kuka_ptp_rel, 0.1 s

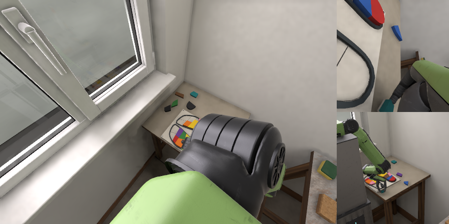R joints -34 23 101 -110 108, 48 -354 27, -48 20 -85, -39 -92 0, 11, tips 15 27 124, 15 63 125, 7 44 69, -10 40 61. Torso joints 870. Base. Head -49 56. Camera 97 -55 814, 37 -43 -82, -75 -66 0

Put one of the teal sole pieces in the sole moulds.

GRIP(0.0)
SET_torso({t1 9.7})
